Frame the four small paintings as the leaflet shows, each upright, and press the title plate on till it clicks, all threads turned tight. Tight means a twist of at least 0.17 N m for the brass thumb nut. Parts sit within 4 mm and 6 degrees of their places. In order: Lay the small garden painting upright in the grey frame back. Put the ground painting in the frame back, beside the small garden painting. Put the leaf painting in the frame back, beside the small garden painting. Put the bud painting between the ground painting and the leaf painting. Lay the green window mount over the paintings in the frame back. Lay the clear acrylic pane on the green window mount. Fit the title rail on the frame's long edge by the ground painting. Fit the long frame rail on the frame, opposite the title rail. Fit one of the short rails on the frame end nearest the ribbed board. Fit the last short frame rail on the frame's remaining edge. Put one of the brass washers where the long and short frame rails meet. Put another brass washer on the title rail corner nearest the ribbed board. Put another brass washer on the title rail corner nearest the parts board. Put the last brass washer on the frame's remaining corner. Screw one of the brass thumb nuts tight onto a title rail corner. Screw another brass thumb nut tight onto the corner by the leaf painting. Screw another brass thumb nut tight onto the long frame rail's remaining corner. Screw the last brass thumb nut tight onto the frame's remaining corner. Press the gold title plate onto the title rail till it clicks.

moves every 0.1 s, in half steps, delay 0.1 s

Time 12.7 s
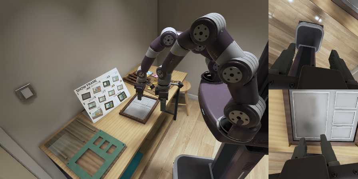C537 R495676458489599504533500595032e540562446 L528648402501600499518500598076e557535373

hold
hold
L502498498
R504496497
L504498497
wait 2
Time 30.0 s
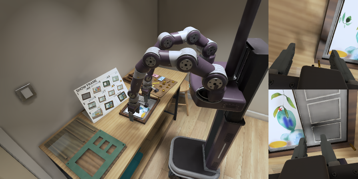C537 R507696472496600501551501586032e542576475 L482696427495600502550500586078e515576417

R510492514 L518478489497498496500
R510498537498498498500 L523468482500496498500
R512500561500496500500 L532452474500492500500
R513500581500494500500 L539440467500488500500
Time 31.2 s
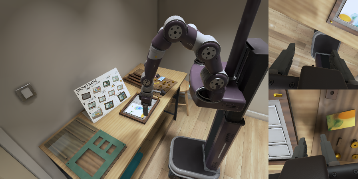C537 R517695519500600499541501591032e546575507 L506658405498600500531500595078e537540402

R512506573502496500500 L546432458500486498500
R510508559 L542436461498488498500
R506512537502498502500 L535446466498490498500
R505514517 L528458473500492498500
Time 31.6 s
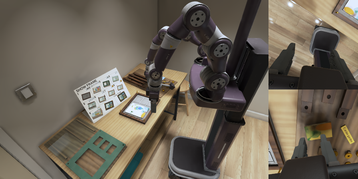C537 R519697534500600499538501592032e549578517 L516644397498600500521500598078e553528396

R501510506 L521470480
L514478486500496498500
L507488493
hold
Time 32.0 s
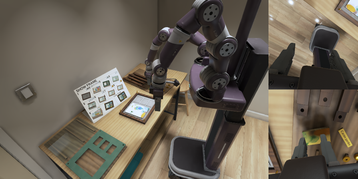C537 R519699536500600499538501593032e549581519 L519638394499600501518500598078e562524394

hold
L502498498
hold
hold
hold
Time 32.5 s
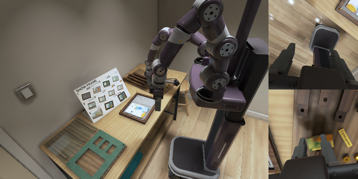C537 R519699536500600499538501593032e549581519 L519638393499600500517500598078e562524394

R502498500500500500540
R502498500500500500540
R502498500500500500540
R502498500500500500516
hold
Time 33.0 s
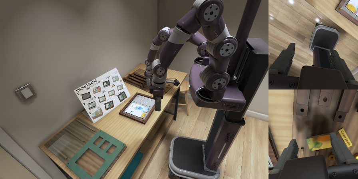C537 R519699536500600499538501593074e549581519 L519638393499600500517500598078e562524394

hold
R510502498500498500500
R524510498
R538518500500496500500
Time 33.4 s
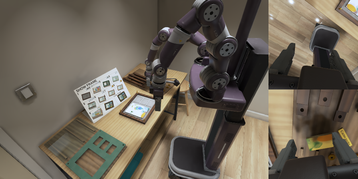C537 R520699536500600499537501593081e549581519 L519638393499600500517500598078e562524394

R547526500502494500500
R542530499502496500500
R524534498
R510532498500498500500
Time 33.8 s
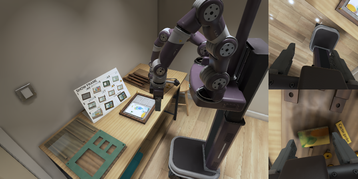C537 R528705536500600500534500594081e551583521 L520638393499600500517500598078e562524394

R504526499
R502516500
hold
hold
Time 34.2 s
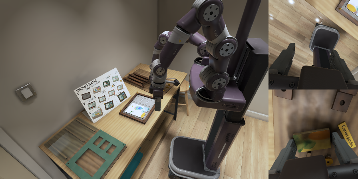C537 R530711535500600500533500594081e550588522 L519638393499600500517500598078e562524393

hold
R502498500500500500488
hold
hold
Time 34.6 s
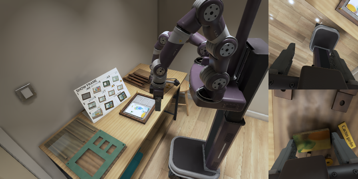C537 R530711536500600500533500594073e550588522 L519638393499600500517500598078e562524394

hold
R502488498
R502468498500500500492
R501446494500492500500
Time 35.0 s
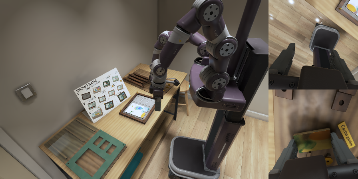C537 R530709535500600500533500594074e551588522 L519638393499600500517500598078e562524394

R497428484500478500500
R495436470500458498500
R491464457500438498500
R488486449500428500500
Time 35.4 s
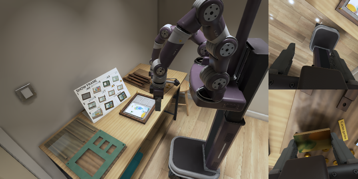C537 R529696531500600500510500600074e552575518 L520638393499600500517500598078e562524394

R489496447500424500500
R489498447500424500500
R489498447500424500500
R489498447500424500500
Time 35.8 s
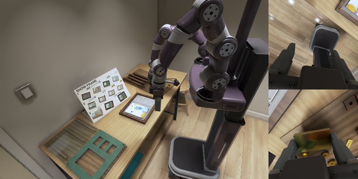C537 R526696521500600501460500592074e549573510 L519638393499600500517500598078e562524394

R489498447500426500500
R488498449498426500500
R488498449498424500500
R489498447500424500500
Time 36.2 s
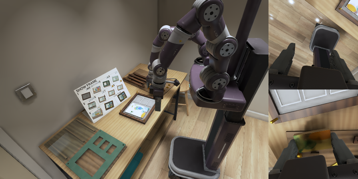C537 R522696508501600500412500548074e547573502 L519638393499600500517500598078e562524394

R489498447500424502500
R490498449500424500500
R490498449500426500500
R490498449498426500500
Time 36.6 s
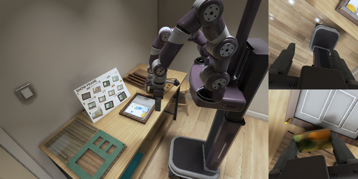C537 R519696496500600501400501490074e545573493 L519638393499600500517500598078e562524394

R490498449498424500500
R490500449498426500500
R490502451500428502500
R491510457500436502500
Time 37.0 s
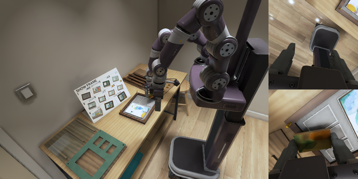C537 R516696485500600500422500437074e544574485 L519638393499600500517500598078e562524394

R494520464498448500500
R496526474498464500500
R498526488500482500500
R500518498
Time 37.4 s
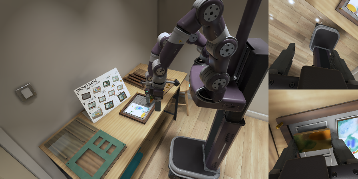C537 R515701478500600500449500414074e542578479 L519638393499600500517500598078e562524394

R502508502
hold
hold
hold
hold
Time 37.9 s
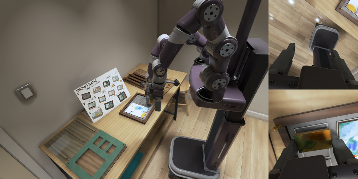C537 R515703478500600500449500414074e541581479 L519638393499600500517500598078e562524394

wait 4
R501512504
R501524506500498502500
R501526506
R501520504
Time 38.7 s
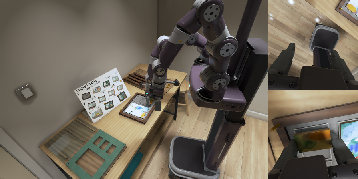C537 R515706479500600500449500414074e541584479 L519638393499600500517500598078e562524393

R502516502
R502512500
R502506500
R502504500498500500500
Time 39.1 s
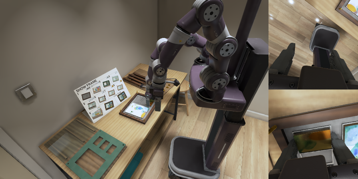C537 R514710479500600501450501414074e540587479 L519638393499600500517500598078e562524394

hold
hold
hold
hold
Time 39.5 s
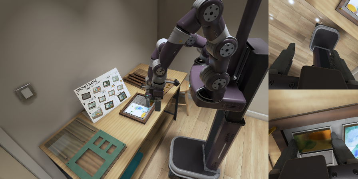C537 R515710479500600500449500414074e540588480 L519638393499600500517500598078e562524394

R500498502500500500511
hold
hold
hold
R504488499
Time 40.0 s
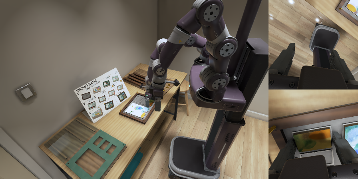C537 R514710479500600500449500414085e540588480 L519638393499600500517500598078e562524394

R504466499
R506446509500508502500
R510432525500524500500
R519442543500544498500
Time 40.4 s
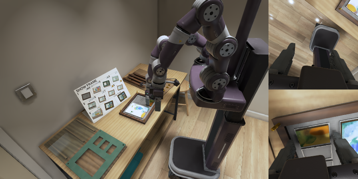C537 R515703480499600500447500415085e541581480 L519638393499600500517500598078e562524394

R527470563500564500500
R528492572500574500500
R529498576500578498500
R531500576500578498500
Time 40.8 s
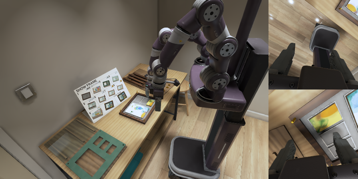C537 R519696492499600500416499446085e545573489 L519638393499600500517500598078e562524393

R533500576500578500500
R533498576500578500500
R531498576502578500500
R531500576502578498500
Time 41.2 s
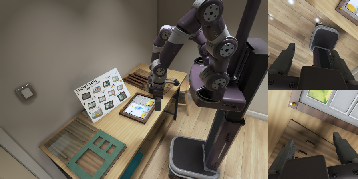C537 R526696508499600500400499503085e548572502 L519638393499600500517500598078e562524393

R530500574500578498500
R530500574500578500500
R531500576502576500500
R531500576502576500500
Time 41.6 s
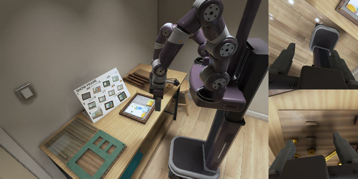C537 R533696525500600500419500559085e552572514 L519638393499600500517500598078e562524393

R530500574500578500500
R530498574500578500500
R531498576502578500500
R530500574502578498500
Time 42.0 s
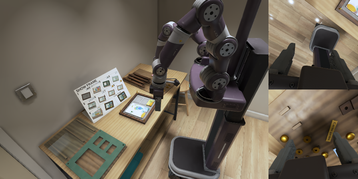C537 R538696539500600499459500591085e559573526 L519638393499600500517500598078e562524393

R530500574500578498500
R530498574500576500500
R530498570502574500500
R527500563502566500500
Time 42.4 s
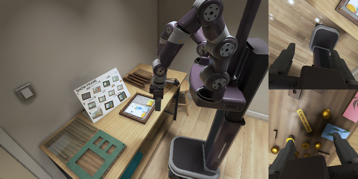C537 R546696558500600499525501597085e565575536 L519638393499600500517500598078e562524393

R521502553502554500500
R516508538500540500500
R510514523500526500500
R506514509502512500500
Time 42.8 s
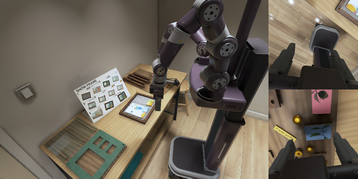C537 R550697570500600499563500578085e570579542 L520638393499600500517500598078e562524393

R502504502502504500500
R502498500
hold
R502498498
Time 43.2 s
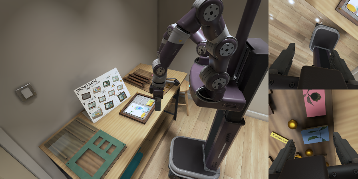C537 R551699571501600500567500574085e570581543 L519638393499600500517500598078e562524394

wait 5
R501498496
hold
hold
hold
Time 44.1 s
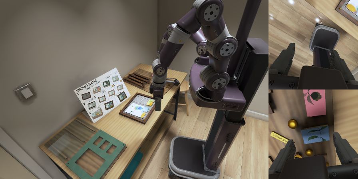C537 R551699571501600500567500574085e570581543 L520638393499600500517500598078e562524394

R510514496500500500503
R517532495
R515540495
R510540496
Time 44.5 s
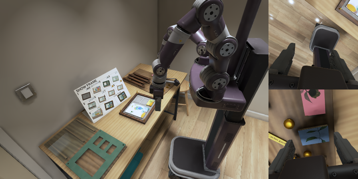C537 R553704570501600499567500574088e571583544 L520638393499600500517500598078e562524394

R506534497
R504524497
R502512498
hold
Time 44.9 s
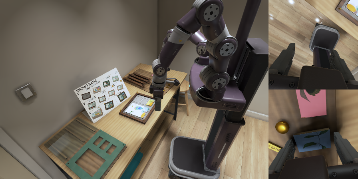C537 R554711570501600499567500574088e571590545 L519638393499600500517500598078e562524394

hold
hold
R500496498500500502481
hold
hold
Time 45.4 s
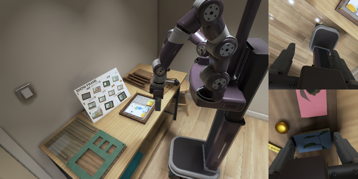C537 R554711570500600500567500574074e571591545 L520638393499600500517500598078e562524394

hold
R502488500502500500492
R502468500
R497446492
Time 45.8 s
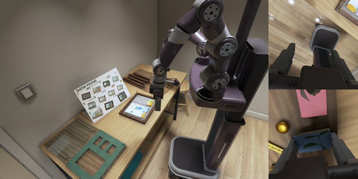C537 R554710570500600500567500574074e571590545 L519638393499600500517500598078e562524394

R489428484
R474436464498498498500
R451464439498496498500
R439486423498494500500
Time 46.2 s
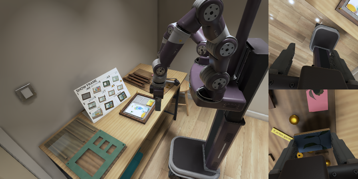C537 R552698568500600501567499574074e569578540 L520638393499600500517500598078e562524394

R434496418498492500500
R433498416498492500500
R433498416498494502500
R434498418498494502500
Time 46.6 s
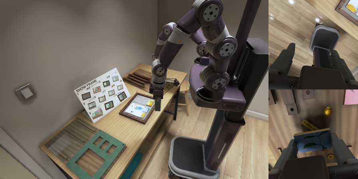C537 R538696552501600500563499577074e559576529 L519638393499600500517500598078e562524394

R434498418498494500500
R434500418498494500500
R434500418498494502500
R434500418498492502500
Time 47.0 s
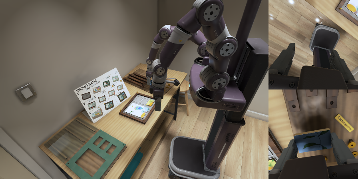C537 R521695532501600500559499580074e550577516 L519638393499600500517500598078e562524394

R432498418500492502500
R436498417498494500500
R434498418498494500500
R434500420498494502500
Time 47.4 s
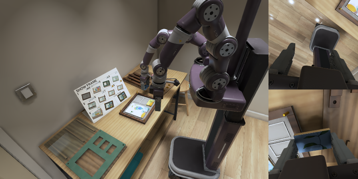C537 R506695514501600501555499583074e543580503 L519638393499600500517500598078e562524394

R437500423498494502500
R447508436498494502500
R462522452
R477530469498498502500
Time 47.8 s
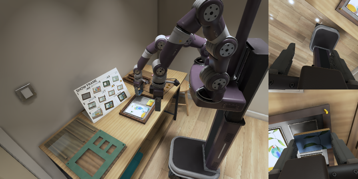C537 R492696498501600501551499586074e538587492 L519638393499600500517500598078e562524394

R490530486
R499520496
R502508500500500500500
hold
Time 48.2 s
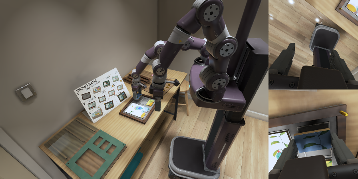C537 R489702494500600500550500586074e536594490 L519638393499600500517500598078e562524394

hold
hold
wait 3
R503498504
hold
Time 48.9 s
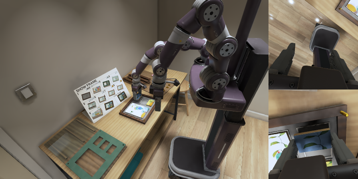C537 R488703494500600500550500586074e536595490 L519638393499600500517500598078e562524393

hold
hold
R504512501
R506526501
R504526501
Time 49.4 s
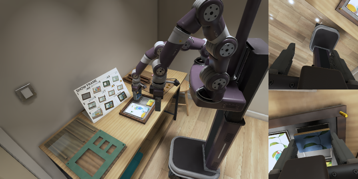C537 R489704495501600500550500586074e536596490 L519638393499600500517500598078e562524393

R502518502
R502516500
R502512500
R502506500
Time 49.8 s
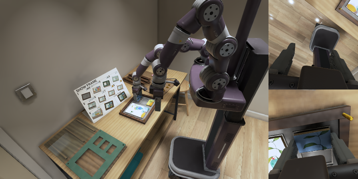C537 R489709495501600500550500586074e536601490 L519638393499600500517500598078e562524393

hold
hold
R504500501500500500511
hold
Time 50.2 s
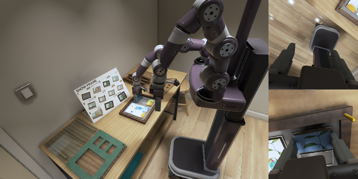C537 R489710495500600500550500586074e536602490 L519638393499600500517500598078e562524393

R502498500
hold
R502494500
R502478502
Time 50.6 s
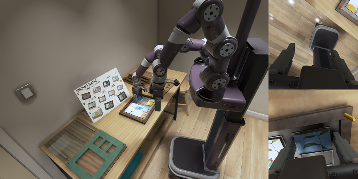C537 R489710495501600500550500586085e536602490 L519638393499600500517500598078e562524393

R503458504500502500500
R508438513500508500500
R519432527500516500500
R531452554500530500500
